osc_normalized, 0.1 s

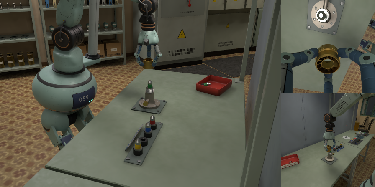R 350 135 180, 1 0 -100, -100 -2 -1, 41, tips 0 -29 145, 24 15 145, -24 15 145. Base. Camera 1040 -801 546, -56 72 -41, 79 62 0

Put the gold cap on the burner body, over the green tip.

[0.090, -0.097, -0.018, 0.000, 0.000, 0.000, 0.62, 0.000, 0.000, 0.000, 0.000, 0.000, 0.000, 0.000, 0.000, 0.000, 0.000, 0.000, 0.000]
